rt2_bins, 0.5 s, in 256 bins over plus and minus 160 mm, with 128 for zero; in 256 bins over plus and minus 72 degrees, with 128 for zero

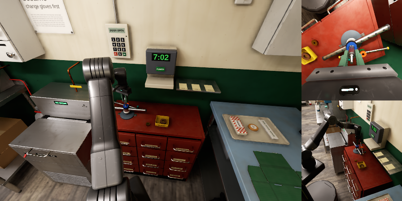R 672 -272 152, 0 0 -100, 87 49 0, 21. Base. Camera -93 -46 756, 68 -40 -62, -51 -86 0

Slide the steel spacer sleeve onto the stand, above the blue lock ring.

0 128 128 108 128 128 128 255 128 128 128
